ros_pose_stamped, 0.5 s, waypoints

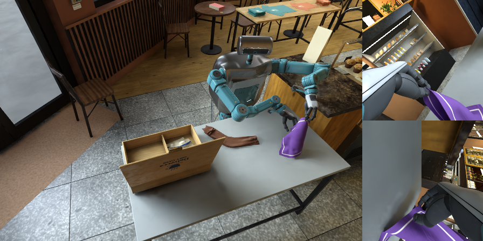R 530 141 86, 79 -30 -53, 35 94 0, 21, tips 16 27 124, 21 64 125, 4 62 125. L 618 103 284, 32 -13 -94, -87 36 -34, 0, tips 13 -40 125, 23 -48 125, 3 -50 125. Base. Camera 1232 -857 1162, -68 22 -70, 32 95 -2
right_pose: {position: {x: 0.5305, y: 0.1406, z: 0.0861}, orientation: {x: 0.156, y: 0.861, z: -0.085, w: 0.476}}
right_gripper: {position: 0.0205}
right_thumb: {thumb_x: 0.0155, thumb_y: 0.0273, thumb_z: 0.1238}
right_index: {index_x: 0.0209, index_y: 0.0639, index_z: 0.1250}
right_middle: {middle_x: 0.0037, middle_y: 0.0617, middle_z: 0.1251}
left_pose: {position: {x: 0.6182, y: 0.1031, z: 0.2844}, orientation: {x: -0.549, y: 0.818, z: -0.144, w: 0.096}}
left_gripper: {position: 0.0000}
left_thumb: {thumb_x: 0.0132, thumb_y: -0.0396, thumb_z: 0.1252}
left_index: {index_x: 0.0233, index_y: -0.0475, index_z: 0.1248}
left_middle: {middle_x: 0.0032, middle_y: -0.0497, middle_z: 0.1252}
base: {forward: 0.0000, left: 0.0000, turn_left: 0.000}

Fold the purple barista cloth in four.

right_pose: {position: {x: 0.5305, y: 0.1407, z: 0.0861}, orientation: {x: 0.156, y: 0.861, z: -0.085, w: 0.476}}
right_gripper: {position: 0.0072}
right_thumb: {thumb_x: 0.0146, thumb_y: 0.0328, thumb_z: 0.1239}
right_index: {index_x: 0.0209, index_y: 0.0562, index_z: 0.1251}
right_middle: {middle_x: 0.0037, middle_y: 0.0521, middle_z: 0.1252}
left_thumb: {thumb_x: 0.0172, thumb_y: -0.0636, thumb_z: 0.1157}
left_index: {index_x: 0.0191, index_y: -0.0338, index_z: 0.1178}
left_middle: {middle_x: 0.0042, middle_y: -0.0435, middle_z: 0.1222}
base: {forward: 0.0001, left: -0.0002, turn_left: 0.000}
